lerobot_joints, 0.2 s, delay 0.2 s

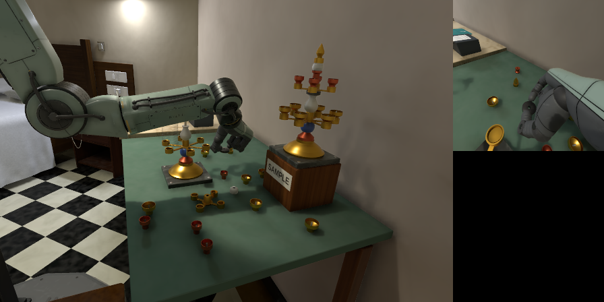R joints -14 14 87 35 -75 -16, 560 280 60, -29 33 -90, 79 62 -3, 15, tips 23 32 129, 23 78 131, 8 54 76, -13 52 68. Torso joints 584. Base. Camera 493 -496 366, 9 93 -37, 100 -8 5
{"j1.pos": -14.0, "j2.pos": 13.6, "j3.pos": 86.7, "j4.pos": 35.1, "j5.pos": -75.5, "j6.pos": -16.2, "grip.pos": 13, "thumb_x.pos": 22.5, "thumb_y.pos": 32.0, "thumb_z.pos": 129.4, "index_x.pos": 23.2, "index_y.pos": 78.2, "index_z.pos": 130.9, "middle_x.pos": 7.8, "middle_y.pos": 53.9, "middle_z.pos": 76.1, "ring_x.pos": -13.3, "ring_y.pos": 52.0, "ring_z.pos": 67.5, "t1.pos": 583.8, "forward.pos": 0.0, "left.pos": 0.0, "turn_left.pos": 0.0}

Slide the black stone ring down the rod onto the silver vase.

{"j1.pos": -10.9, "j2.pos": 10.3, "j3.pos": 105.6, "j4.pos": 33.6, "j5.pos": -88.8, "j6.pos": -5.9, "grip.pos": 0, "thumb_x.pos": 22.5, "thumb_y.pos": 38.6, "thumb_z.pos": 126.5, "index_x.pos": 24.5, "index_y.pos": 69.8, "index_z.pos": 127.4, "middle_x.pos": 7.8, "middle_y.pos": 53.9, "middle_z.pos": 76.0, "ring_x.pos": -13.3, "ring_y.pos": 52.1, "ring_z.pos": 67.5, "t1.pos": 583.8, "forward.pos": 0.0, "left.pos": 0.0, "turn_left.pos": 0.0}
